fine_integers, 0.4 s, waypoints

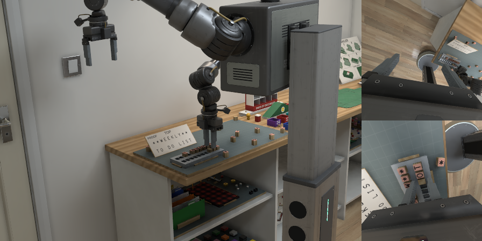R 380 -102 65, 0 0 -100, -98 19 0, 30. L 563 289 472, 0 0 -100, 0 -100 0, 110. Base. Camera -715 1408 750, 61 -74 -30, -78 -63 -4
37966,-10189,6525,19995,-24231,44,2979,56336,28936,47243,31409,2,-6,11000,0,0,0

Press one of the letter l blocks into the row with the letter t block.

34390,-23572,7213,14542,-27867,56,2979,56331,28898,47236,31411,2,-8,11000,-6,0,-3
